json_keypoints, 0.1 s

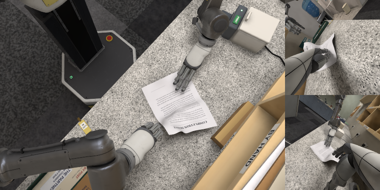R 592 -219 188, 0 2 -100, 9 100 2, 104, tips 9 -10 133, 25 113 134, 7 112 135, -11 113 131. L 563 153 5, 28 -3 -96, 2 100 -2, 38, tips 31 -105 101, 28 -152 108, 5 -165 110, -19 -157 105. Camera 623 -233 953, -15 17 -97, 75 66 -1
{"right": {"points": [591.3, -221.5, 308.0, 586.0, -280.6, 186.8, 597.3, -157.5, 189.3], "thumb": [8.7, -10.4, 132.7], "index": [24.8, 112.7, 134.4], "middle": [6.7, 112.2, 135.5], "ring": [-11.4, 112.8, 131.4]}, "left": {"points": [529.8, 156.7, 120.4, 563.4, 182.3, 4.5, 562.3, 124.6, 5.8], "thumb": [30.5, -104.9, 100.7], "index": [28.3, -152.2, 108.2], "middle": [4.9, -165.5, 110.0], "ring": [-19.0, -156.7, 105.2]}}

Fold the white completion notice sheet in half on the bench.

{"right": {"points": [591.3, -221.5, 308.0, 586.0, -280.6, 186.8, 597.4, -157.4, 189.3], "thumb": [8.9, -10.5, 132.7], "index": [24.8, 112.8, 134.4], "middle": [6.7, 112.4, 135.5], "ring": [-11.4, 113.0, 131.4]}, "left": {"points": [529.8, 154.3, 112.5, 562.0, 178.6, -4.2, 561.0, 120.8, -2.2], "thumb": [30.2, -104.9, 100.7], "index": [29.2, -155.0, 104.7], "middle": [5.2, -165.9, 110.2]}}
